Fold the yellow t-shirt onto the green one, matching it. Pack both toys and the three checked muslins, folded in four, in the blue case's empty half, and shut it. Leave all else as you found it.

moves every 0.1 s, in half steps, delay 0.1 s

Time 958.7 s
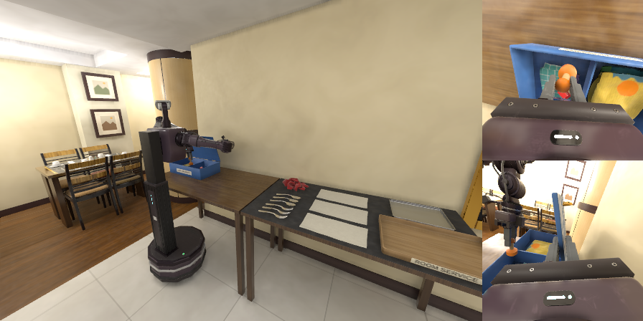C515 R421582727417500555552469579013e465567607 L364620707517598488418521554028e286521736

hold
L498522498
L496546497
L497554495
L497554495
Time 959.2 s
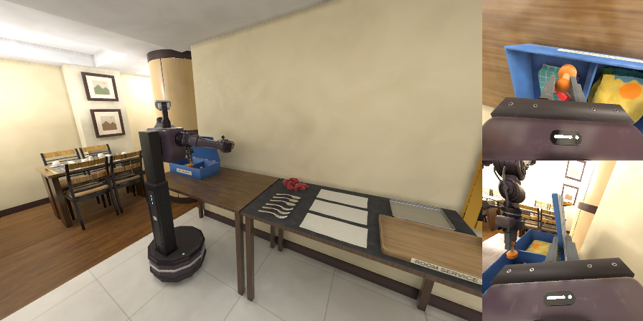C515 R421582727417500555552469579013e465567607 L363627706517598488418521554028e289525738

L497554495
L497552495
L496544497e511540512
L498536500e505540511
L498534500e503540508
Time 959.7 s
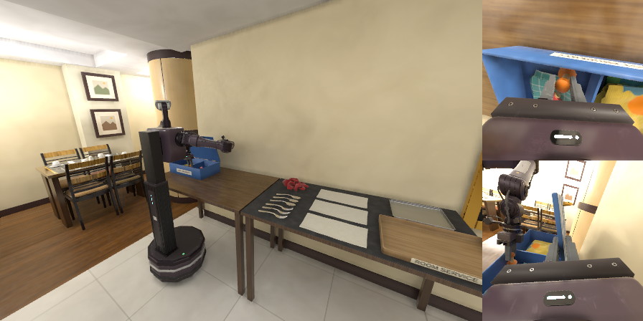C515 R421582727417500555552469579013e465567607 L363641706517598488419521554028e293535741

L498532500e499540508
L498522498e503528505
L498512498e504512503
L498508498e504510501
L498506500
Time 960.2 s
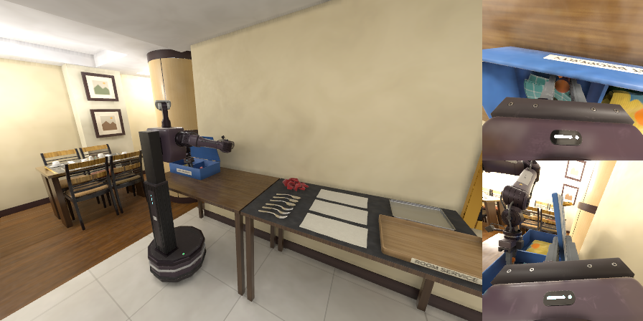C515 R421582727417500555552469579013e465567607 L363647706517598488419521554028e294542743

hold
hold
hold
L498500498
hold
L498502498
hold
hold
L498502500500500500518
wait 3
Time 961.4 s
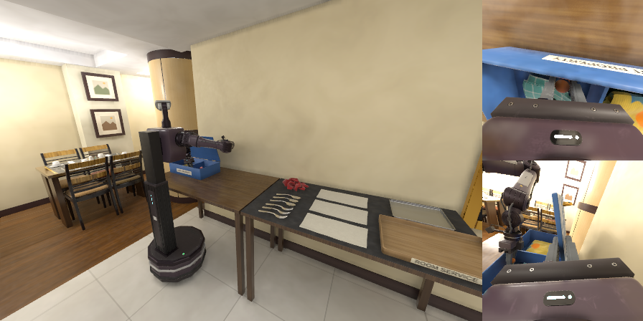C515 R421582727417500555552469579013e465567607 L363648706518598489419521554028e293542743

hold
hold
L498498498
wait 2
L496482501
L494464503
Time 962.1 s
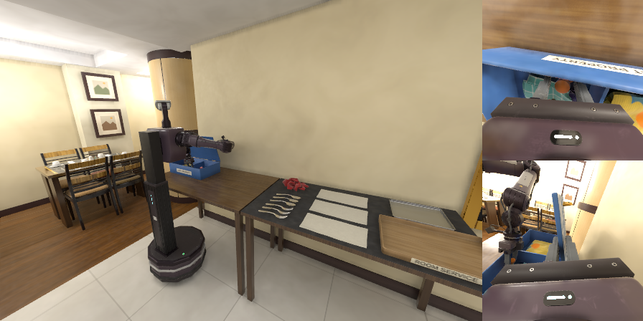C515 R421582727417500555552469579013e465567607 L363647706517598489419521554046e293542742

L492458503
L490460503500500500503
L491452507
L491444509500500500504
L489440509e476464487
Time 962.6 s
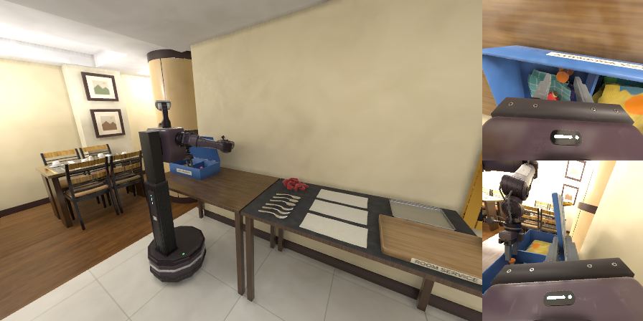C515 R421582727417500555552469579013e465567607 L361635708518598489419521554046e285535740

L491444509e480468487
L493466505
hold
hold
L500500500
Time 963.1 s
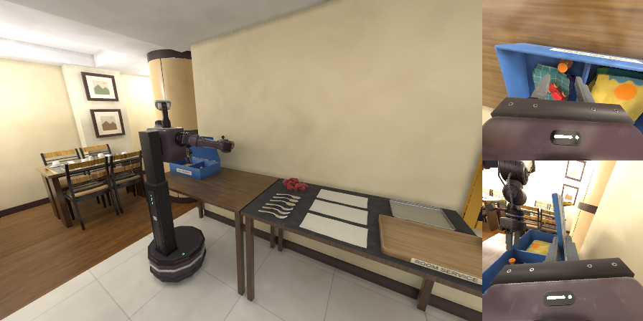C515 R421582727417500555552469579013e465567607 L360626709518598489419521554050e282531739

hold
hold
hold
L493458495500500500503
L487418490500500500505
L485406488
